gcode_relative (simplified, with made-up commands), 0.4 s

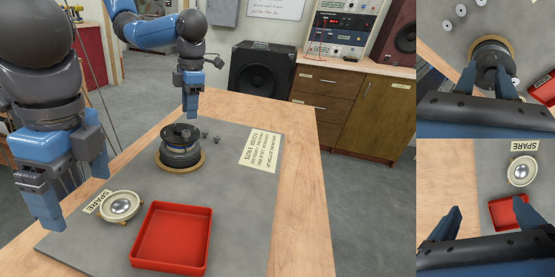R 439 -465 1029, 0 0 -100, 0 100 0, 94. L 510 -90 1010, 0 0 -100, 52 -85 0, 36. Base. Camera 655 -673 1287, -12 84 -52, 98 18 7

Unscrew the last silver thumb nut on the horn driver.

T2 G91 G1 X8.2 Y-60.7 Z0.1 A0.1 B-0.1 C-45.8 S36.4
